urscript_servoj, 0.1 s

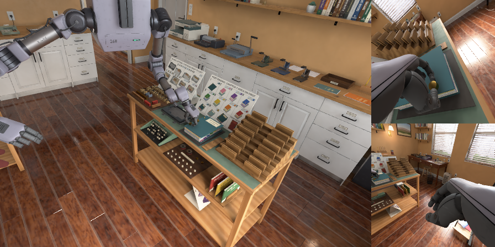R joints 5 65 81 117 -77 -41, 419 -479 307, -19 49 -85, 81 57 15, 14, tips 15 32 125, 22 62 125, 5 61 126, -11 40 66, -27 37 60. L joints -31 5 105 -19 -43 40, 283 337 52, -1 0 -100, -90 -43 1, 8, tips 15 -29 108, 22 -60 109, 5 -44 64, -12 -42 56, -27 -39 52. Torso joints 628. Base. Camera 1247 -357 867, -68 46 -56, 51 86 8
servoj([0.0859, 1.1326, 1.4107, 2.0432, -1.3514, -0.7083]) # right
rq_move(218) # right
set_thumb([0.015, 0.032, 0.125]) # right
set_index([0.022, 0.062, 0.125]) # right
set_middle([0.005, 0.061, 0.126]) # right
set_ring([-0.011, 0.040, 0.066]) # right
set_little([-0.027, 0.037, 0.060]) # right
servoj([-0.5440, 0.0890, 1.8278, -0.3317, -0.7433, 0.6907]) # left
rq_move(234) # left
set_thumb([0.015, -0.029, 0.108]) # left
set_index([0.022, -0.060, 0.109]) # left
set_middle([0.005, -0.044, 0.064]) # left
set_ring([-0.012, -0.042, 0.056]) # left
set_little([-0.027, -0.039, 0.052]) # left
set_torso([0.628])
set_base([0.000, 0.000, 0.0000])

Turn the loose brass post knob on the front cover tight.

servoj([0.0855, 1.1324, 1.4124, 2.0428, -1.3493, -0.7074]) # right
set_index([0.022, 0.062, 0.126]) # right
set_ring([-0.012, 0.040, 0.066]) # right
servoj([-0.5706, 0.2730, 1.8883, 0.2073, -0.6648, 0.0483]) # left
rq_move(255) # left
set_thumb([0.017, -0.043, 0.102]) # left
set_index([0.021, -0.048, 0.102]) # left
set_middle([0.005, -0.045, 0.063]) # left
set_little([-0.027, -0.040, 0.051]) # left
set_base([0.000, 0.000, 0.0002])
